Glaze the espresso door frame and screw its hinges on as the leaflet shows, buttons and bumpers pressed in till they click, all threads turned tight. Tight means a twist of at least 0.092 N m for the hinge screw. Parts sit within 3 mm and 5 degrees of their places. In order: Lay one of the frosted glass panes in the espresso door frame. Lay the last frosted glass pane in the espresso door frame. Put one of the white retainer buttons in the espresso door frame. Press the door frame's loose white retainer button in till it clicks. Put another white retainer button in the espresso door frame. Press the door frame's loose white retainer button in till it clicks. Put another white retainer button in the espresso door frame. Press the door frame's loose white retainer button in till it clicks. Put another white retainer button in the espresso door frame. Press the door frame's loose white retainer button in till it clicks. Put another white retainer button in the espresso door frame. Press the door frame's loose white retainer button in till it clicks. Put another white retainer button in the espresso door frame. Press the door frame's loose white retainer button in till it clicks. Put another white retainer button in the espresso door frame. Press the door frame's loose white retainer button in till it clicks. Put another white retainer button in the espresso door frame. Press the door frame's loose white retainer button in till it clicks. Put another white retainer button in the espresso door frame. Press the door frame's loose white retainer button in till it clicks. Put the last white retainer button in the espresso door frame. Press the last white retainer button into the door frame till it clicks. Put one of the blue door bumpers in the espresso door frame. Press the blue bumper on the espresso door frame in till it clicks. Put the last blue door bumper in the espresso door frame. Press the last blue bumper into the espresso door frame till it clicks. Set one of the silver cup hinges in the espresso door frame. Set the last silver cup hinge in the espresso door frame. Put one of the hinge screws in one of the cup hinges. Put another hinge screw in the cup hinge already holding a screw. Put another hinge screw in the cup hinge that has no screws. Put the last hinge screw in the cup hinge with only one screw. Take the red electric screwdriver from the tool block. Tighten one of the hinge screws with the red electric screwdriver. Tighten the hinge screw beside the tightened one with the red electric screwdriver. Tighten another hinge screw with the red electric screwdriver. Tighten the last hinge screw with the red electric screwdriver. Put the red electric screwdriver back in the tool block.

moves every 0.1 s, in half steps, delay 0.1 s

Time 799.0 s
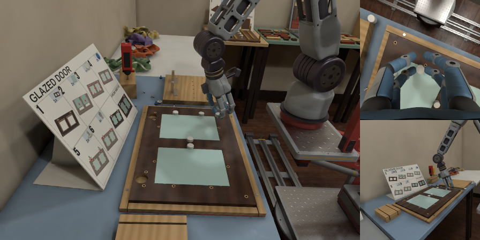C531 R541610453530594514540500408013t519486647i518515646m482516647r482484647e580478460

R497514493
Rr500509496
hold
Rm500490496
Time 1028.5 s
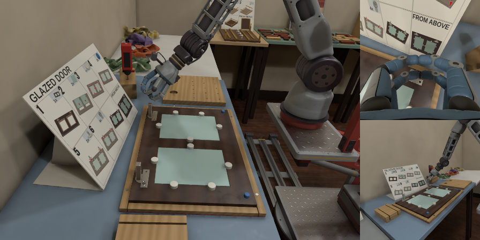C531 R472604467432568473462499593000t518492630i518505630m482510631r482490631e568484479

R512490390488468521500
R511492388485468521500
R511496388485470521500
R511500388483470520500
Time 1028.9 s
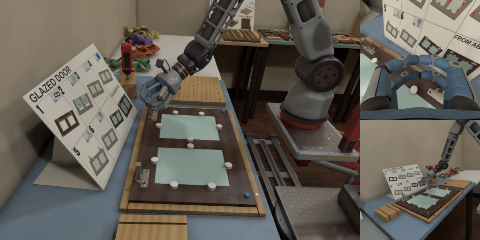C531 R474602443431555452443499582000t518492630i518505630m482510631r482490631e565485473

R510500389482468519500
R510504389483468517500
R510506389481468516500
R509510388480470515500
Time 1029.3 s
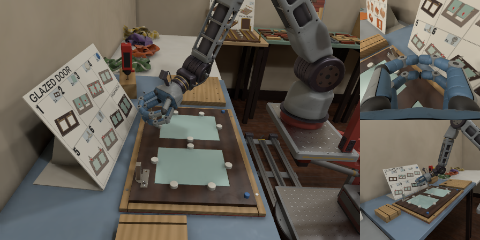C531 R476601419437540433427499568000t518492630i518505630m482510631r482490631e558491466

R510516389478470514500
R510522389478470514500
R508534400479470512500
R506542416480474510500
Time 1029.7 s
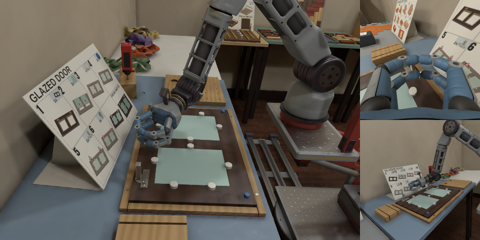C531 R478605396450523416414500551000t518492630i518505630m482510631r482490631e547502457

R504542449487482508500
R502536477492490504500
R501520496
Rt500501499
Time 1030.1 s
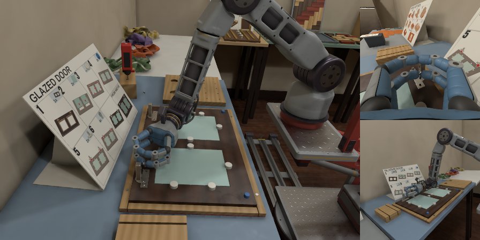C531 R479612386459514410409500541000t518492630i518505630m482510631r482490631e538515451

hold
hold
R501504506
R503510510
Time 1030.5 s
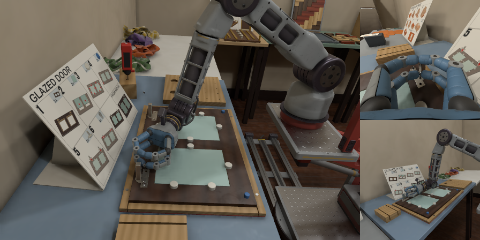C531 R479613386459514410409500541000t518492630i518505630m482510631r482490631e537516451

R501514508
R500514503
R498510499
R500506497
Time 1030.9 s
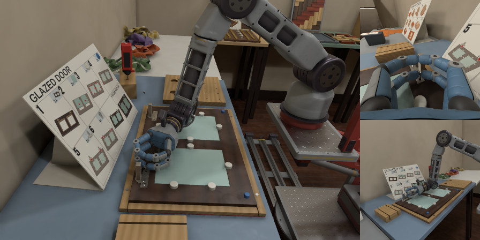C531 R480615388459514410409500541000t518492630i518505630m482510631r482490631e536518451

R498504499
R500504500
R500504500
R500504500
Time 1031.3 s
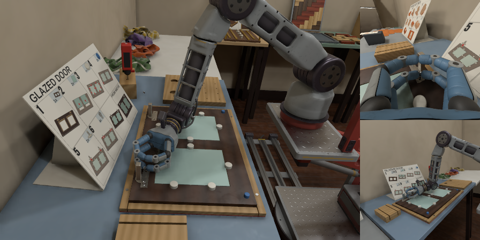C531 R480616387459514410409500541000t518492630i518505630m482510631r482490631e535518451

R500504500
hold
hold
hold
R502500501
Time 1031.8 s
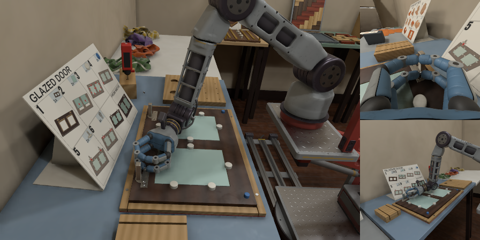C531 R480617387459514410409500541000t518492630i518505630m482510631r482490631e535519451

R502500504
R501500506
R501502506
hold
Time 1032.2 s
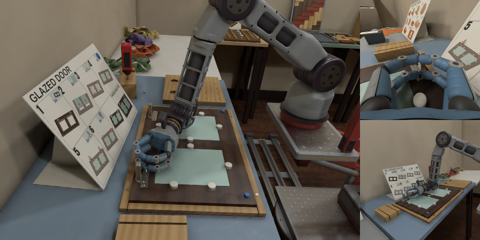C531 R480617388459514410409500541000t518492630i518505630m482510631r482490631e535519451

R502502501
hold
hold
Rt500502499
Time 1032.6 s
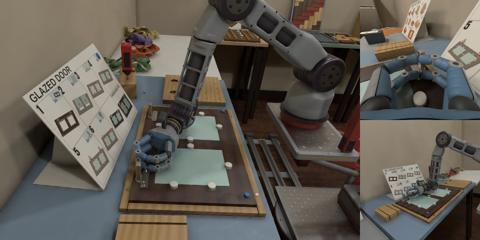C531 R480617388459514410409500541000t518492630i518505630m482510631r482490631e535519452

hold
hold
R502502501
R503502502
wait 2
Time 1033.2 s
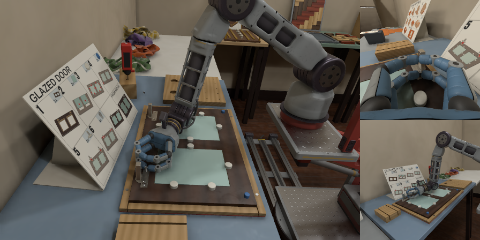C531 R480617389459514410409500541000t518492630i518505630m482510631r482490631e535519452

hold
Rt500500499i500499499m500497498r500503498
Rt500497500i500504500m500500499r500499499
Rt500493500i500510500m500504499r500496499
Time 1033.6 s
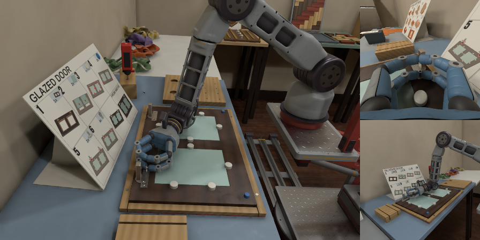C531 R480617389459514410409500541000t518492630i518505630m482510631r482490631e535519452

Rt500493501i500511501m500506500r500494500
hold
Ri500503500
Rm500501500
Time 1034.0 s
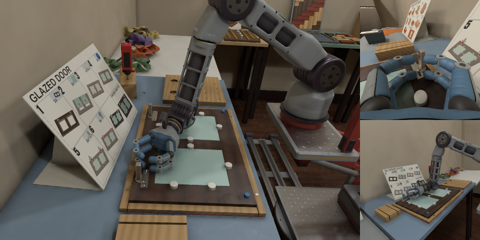C531 R480617389459514410409500541015t518484631i518515631m482515631r482485631e535519452

hold
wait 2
R499484502503500500500t500501500r500501500
R499472502507500497500
R502474501517498493500
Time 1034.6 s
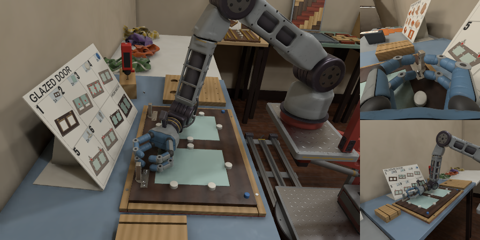C531 R480615389459515410409499541015t518484631i518515630m482515631r482485631e536518452

R503490500528494488500
R502498501535492486500
R499500502538494485500
R499500502538494485500
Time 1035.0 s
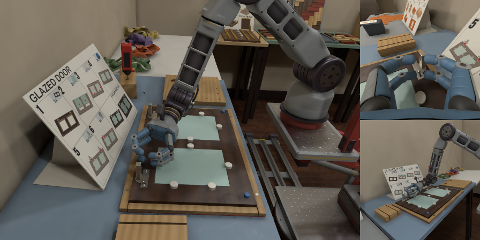C531 R481614389465535413407500537015t518485631i518515630m482515631r482485631e542508453

R500498500538494485500
R500502500539494486500
R501500498538494488500
R500500500538494488500
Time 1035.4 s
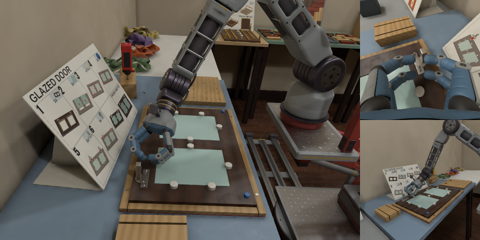C531 R481615389473560425406500533015t518485631i518515630m482515631r482485631e550500451

R500500500538494488500
R500500500537494490500
R500502500535494488500
R500502500535494488500
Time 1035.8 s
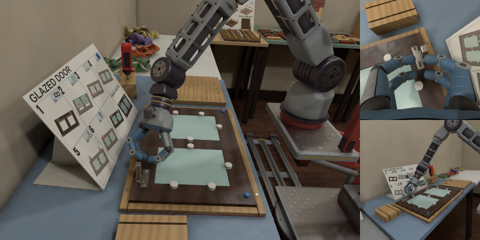C531 R481615390481579442404499529015t518485631i518515630m482515631r482485631e554497448

R500502500536494491500
R501502498536494491500
R501502498539494491500
R500504500540494489500
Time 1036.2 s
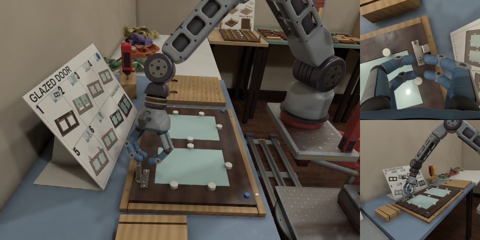C531 R481616390490592462403499525015t518485631i518515630m482515631r482485631e555498443

R500504500540494492500
R498504499539496493500
R498504499536496494500
R498502499528496495500
